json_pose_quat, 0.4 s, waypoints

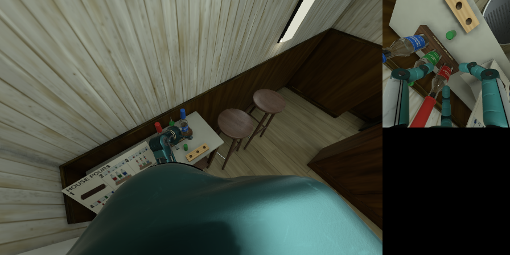R 441 -75 1021, 29 -6 -95, -46 87 -19, 60, tips 0 -38 152, 33 19 152, -33 19 152. Base. Camera 90 -29 1708, 47 -22 -85, -41 -91 0
{"arm": {"position": [0.441, -0.075, 1.021], "rotation": [0.137, -0.247, 0.957, -0.065], "gripper": 0.060, "thumb": [0.000, -0.038, 0.152], "index": [0.033, 0.019, 0.152], "middle": [-0.033, 0.019, 0.152]}, "base": [0.000, 0.000, 0.000]}

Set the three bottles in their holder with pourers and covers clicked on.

{"arm": {"position": [0.437, -0.133, 0.926], "rotation": [0.135, -0.152, 0.976, -0.075], "thumb": [0.000, -0.038, 0.153], "index": [0.033, 0.019, 0.153]}}
